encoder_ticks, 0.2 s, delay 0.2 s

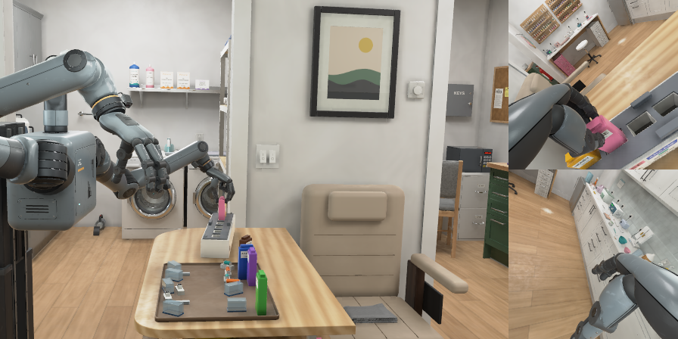R joints 93 145 -69 121 -81 81 -147, 349 -453 1261, 0 1 -100, 83 -56 0, 96, tips 17 -13 122, 29 106 123, 6 107 125, -18 107 121. L joints 12 57 29 75 64 -81 -29, 505 665 1015, 3 -2 -100, -100 8 -3, 18, tips 17 -29 124, 25 -63 124, 6 -63 124, -14 -43 56. Torso joints 697. Base. Camera 520 -1507 1424, 5 99 -13, 100 -5 3
3112,3699,1261,3424,1127,2967,376,96,17,-13,122,29,106,123,6,107,125,-18,107,121,2180,2696,2381,2900,2776,1126,1715,18,17,-29,124,25,-63,124,6,-63,124,-14,-43,56,697,0,0,2048

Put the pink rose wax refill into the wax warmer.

3112,3700,1260,3424,1127,2967,375,96,17,-13,122,29,106,124,6,107,125,-18,107,121,2166,2666,2370,2886,2765,1166,1691,3,20,-53,115,24,-50,121,6,-51,119,-13,-43,56,697,0,0,2048
